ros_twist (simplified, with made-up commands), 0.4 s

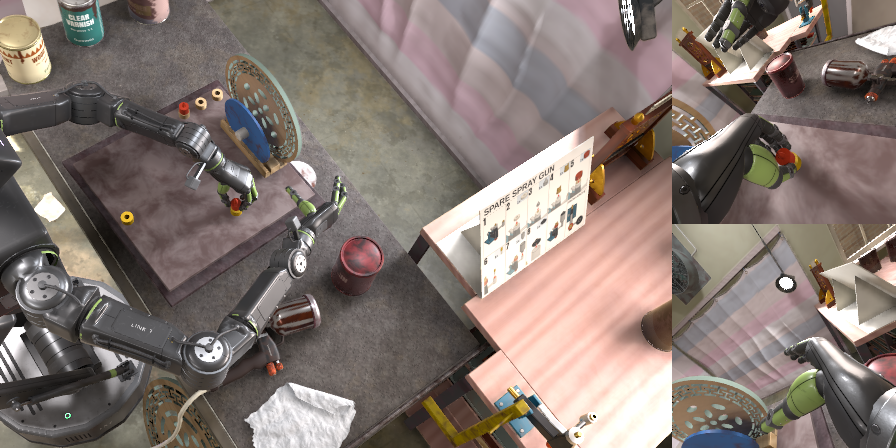R 663 -251 1073, 39 89 -24, 92 -38 9, 96, tips 15 -12 123, 21 106 124, 4 106 125, -13 107 122, -28 104 102. L 531 -128 916, -7 -14 -99, -73 69 -4, 20, tips 15 -30 125, 21 -64 125, 4 -65 125, -12 -60 122, -28 -61 110. Base. Camera 39 -782 2452, 39 27 -88, 79 -59 17

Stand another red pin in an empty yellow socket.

right_twist: {linear: {x: 0.000, y: 0.000, z: 0.000}, angular: {x: 0.00, y: 0.00, z: 0.00}}
right_gripper: {position: 0.096}
right_thumb: {thumb_x: 0.000, thumb_y: 0.000, thumb_z: 0.000}
right_index: {index_x: 0.000, index_y: 0.000, index_z: 0.000}
right_middle: {middle_x: 0.000, middle_y: 0.000, middle_z: 0.000}
right_ring: {ring_x: 0.000, ring_y: 0.000, ring_z: 0.000}
right_little: {little_x: 0.000, little_y: 0.000, little_z: 0.000}
left_twist: {linear: {x: -0.002, y: 0.000, z: -0.016}, angular: {x: 0.00, y: 0.00, z: 0.00}}
left_gripper: {position: 0.019}
left_thumb: {thumb_x: 0.000, thumb_y: 0.012, thumb_z: 0.003}
left_index: {index_x: 0.000, index_y: -0.009, index_z: 0.002}
left_middle: {middle_x: -0.001, middle_y: -0.005, middle_z: 0.002}
left_ring: {ring_x: 0.000, ring_y: 0.000, ring_z: 0.000}
left_little: {little_x: 0.000, little_y: 0.000, little_z: 0.000}
cmd_vel: {linear: {x: 0.000, y: 0.000}, angular: {z: 0.000}}
